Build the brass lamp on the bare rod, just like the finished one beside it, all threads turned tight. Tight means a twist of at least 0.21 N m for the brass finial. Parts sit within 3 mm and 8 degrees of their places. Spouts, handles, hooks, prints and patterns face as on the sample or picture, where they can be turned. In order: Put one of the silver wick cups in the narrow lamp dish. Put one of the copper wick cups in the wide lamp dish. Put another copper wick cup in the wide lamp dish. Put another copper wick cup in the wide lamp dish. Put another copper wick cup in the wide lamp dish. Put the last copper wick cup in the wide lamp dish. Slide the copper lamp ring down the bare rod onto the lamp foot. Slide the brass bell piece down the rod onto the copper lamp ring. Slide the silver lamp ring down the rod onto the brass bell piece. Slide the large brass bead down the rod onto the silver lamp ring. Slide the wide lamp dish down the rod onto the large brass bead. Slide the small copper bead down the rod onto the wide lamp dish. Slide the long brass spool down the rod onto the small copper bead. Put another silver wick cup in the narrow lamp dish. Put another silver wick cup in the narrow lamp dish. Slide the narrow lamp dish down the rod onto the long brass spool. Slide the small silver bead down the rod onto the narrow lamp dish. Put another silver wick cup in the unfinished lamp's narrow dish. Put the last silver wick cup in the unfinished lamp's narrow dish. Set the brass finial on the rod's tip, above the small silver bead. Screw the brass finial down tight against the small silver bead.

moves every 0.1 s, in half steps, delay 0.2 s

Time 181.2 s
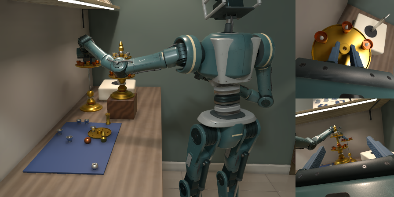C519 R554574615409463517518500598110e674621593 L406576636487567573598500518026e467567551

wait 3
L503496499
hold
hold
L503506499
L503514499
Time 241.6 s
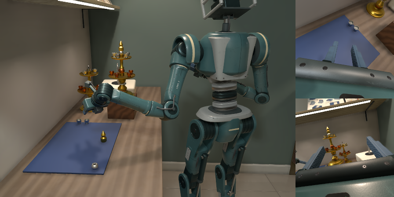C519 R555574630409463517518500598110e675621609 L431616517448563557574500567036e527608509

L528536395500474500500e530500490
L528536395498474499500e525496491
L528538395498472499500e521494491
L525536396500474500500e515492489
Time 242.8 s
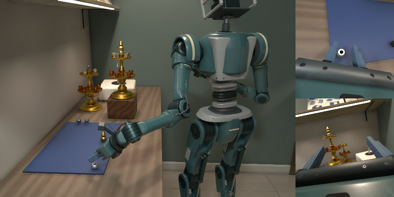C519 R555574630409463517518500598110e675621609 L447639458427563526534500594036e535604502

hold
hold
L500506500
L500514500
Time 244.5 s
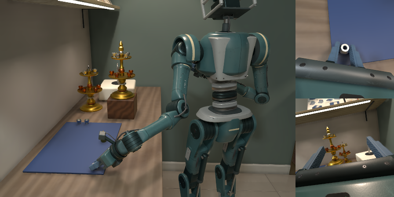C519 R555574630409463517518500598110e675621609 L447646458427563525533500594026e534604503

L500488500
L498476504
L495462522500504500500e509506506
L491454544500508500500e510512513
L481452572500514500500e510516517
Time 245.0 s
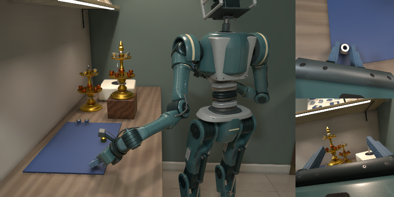C519 R555574630409463517518500598110e675621609 L447643459427563526533500594026e535604503

L477458594500520500500e508518518
L476460602502522501500e503518519
L476460602502522501500e497514518
L476458602500522500500e491510516
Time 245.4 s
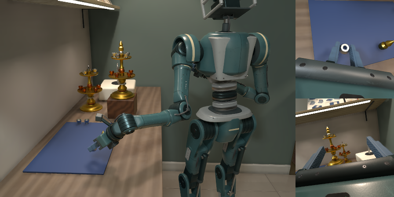C519 R555574630409463517519500598110e675621608 L443633475430564533544501590026e537607506

L478460603500522500500e488508514
L478460603502522501500e483506510
L476460602502522501500e477504510
L476460602500522500500e470502510
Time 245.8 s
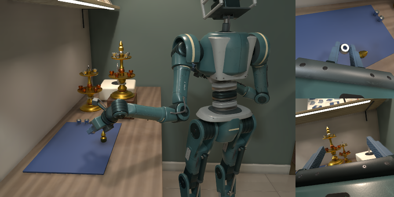C519 R555574630409463517519500598110e675621608 L438625497437564544557500582026e536610510

L476460601500522500500e467500508
L476458601502522501500e462498508
L478458601502522501500e458496509
L478460601500522500500e453492509
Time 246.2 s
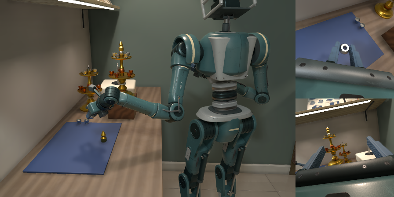C519 R555574630409463517519500598110e675621609 L432615522446563555571500570026e528610512

L476460601500522500500e448490511
L476460601500524500500e443486513
L478460601500524500500
L478458601502522501500
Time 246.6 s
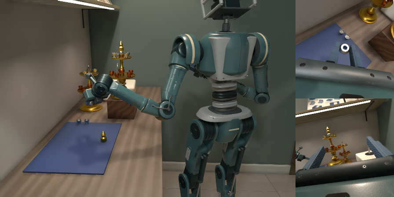C519 R555574630409463517518500598110e675621609 L427607544456564563582500557026e516608514

L479458599502522501500
L477460599500522500500
L477460599500522500500e434470529
L479458599502522501500
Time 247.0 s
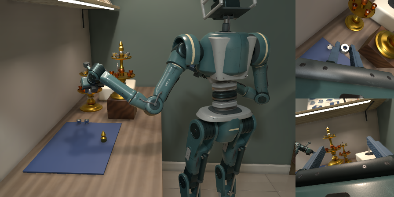C519 R555574630409463517519500598110e675621609 L423599564466563569590500544026e507605517

L479458599502520501500
L477460599500520500500
L477460599500522500500
L479460599502522501500
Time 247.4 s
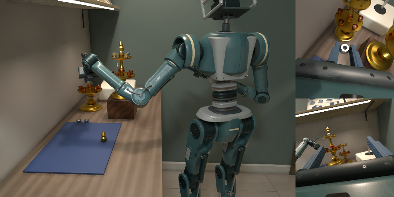C519 R555574630409463517519500598110e675621608 L418590586478563574596500529026e492597523

L481460596502520501500
L482462588502518501500
L483466579502516501500
L484472567502514501500
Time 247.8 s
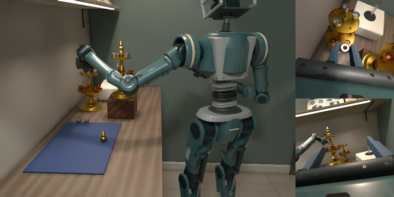C519 R555574630409463517519500598110e675621608 L413582607490563577599499513026e479584531

L486476555500512500500
L489482543500510500500e479454530
L491484537502508501500
L493486534502506501500
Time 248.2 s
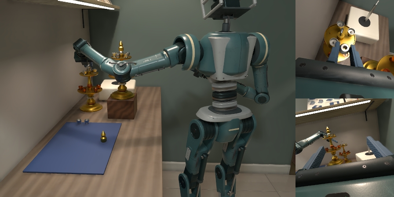C519 R555574630409463517519500598110e675621608 L410576620498564577600499503026e471569538

L492486531502506501500
L491486533500506500500
L492486536500506500500
L493486538499508502500
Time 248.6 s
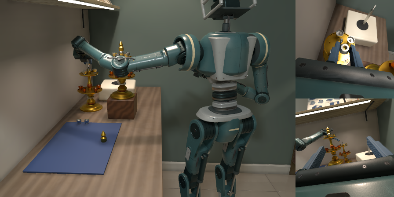C519 R555574630409463517519500598110e675621609 L408574627502563578600499498026e468564545

L494492536499508502500
L495502524
L498514510
L499512502502500501500
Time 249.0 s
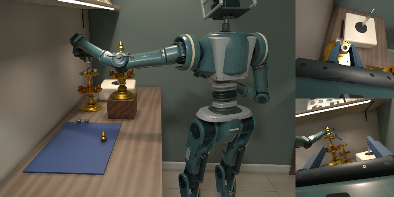C519 R555574630409463517519500598110e675621609 L407572635506564577600500493026e467561560

hold
hold
hold
L498500499
L497504501
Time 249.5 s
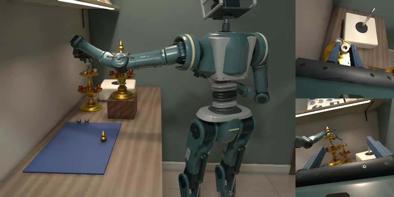C519 R555574630409463517518500598110e675621609 L407574636506563577600500493026e467562559

L499510502
L500514500
L501516498
L500516500
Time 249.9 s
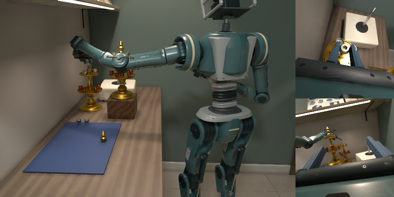C519 R555574630409463517518500598110e675621609 L407575636506563577600500493026e467562560

L500512500
hold
hold
hold
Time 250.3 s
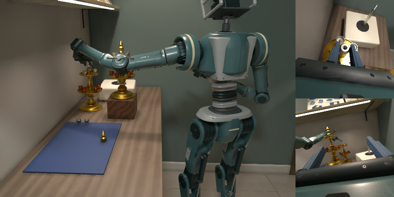C519 R555574630409463517518500598110e675621609 L407578636506563577600500493026e467564559

L500502500
L500506500
L500512500
L500514500
L500514500
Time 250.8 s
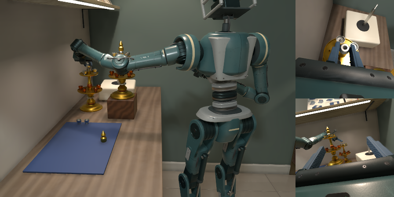C519 R555574630409463517518500598110e675621609 L407579636506563577600500493026e467564559

L500512500
hold
L500502500
hold
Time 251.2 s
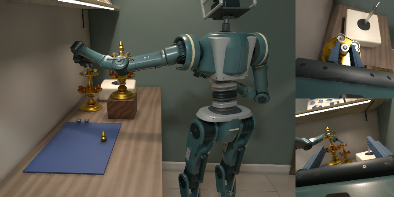C519 R555574630409463517518500598110e675621609 L406582636506563577600500493026e467565558

hold
L500508500
L500516500
L500518500
L500516500
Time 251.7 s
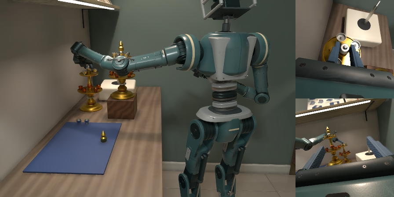C519 R555574630409463517518500598110e675621609 L407583636506563577600500493026e467565558

hold
hold
L500502500
L500502500500500500511
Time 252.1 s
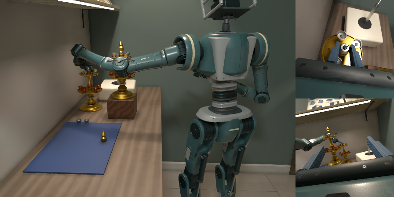C519 R555574630409463517518500598110e675621609 L407586636506563578600500493026e468567558

hold
hold
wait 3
L501498498
L499492493
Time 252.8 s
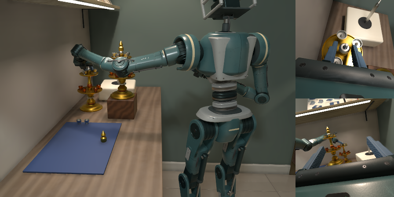C519 R555574630409463517518500598110e675621609 L407586636506563578600500493037e468567558

L498482484
L499468471
L499460461
L497466455
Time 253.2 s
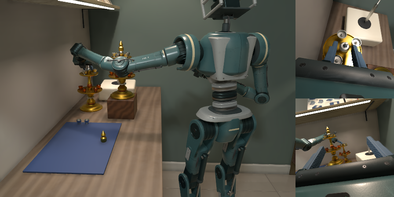C519 R555574630409463517518500598110e675621609 L406583633506563578600500493037e468566556

L498476456
L501492461498496499500
L503506467496492498500
L507514473498492499500e509502452
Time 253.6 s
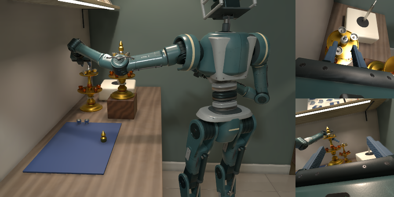C519 R555574630409463517518500598110e675621609 L406577624505563578600500493037e467563549

L509518478498492499500e511508457
L509522478496492498500e512514464
L511528474496490498500
L511532468496488500500
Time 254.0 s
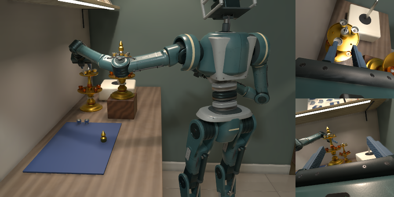C519 R555574630409463517518500598110e675621609 L407580618501565576600500499037e469563539

L511536461496486500500
L512546453494482500500
L514558445492476499500
L512568434492470499500
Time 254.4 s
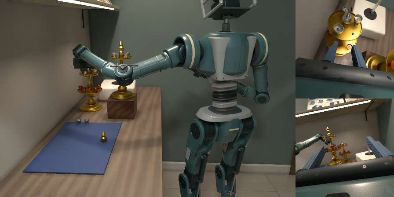C519 R555574630409463517518500598110e675621609 L410587611493567574600500509037e473571533

L511576425491466496500
L506582422491466496500
L496584425491466496500
L486586428489464495500
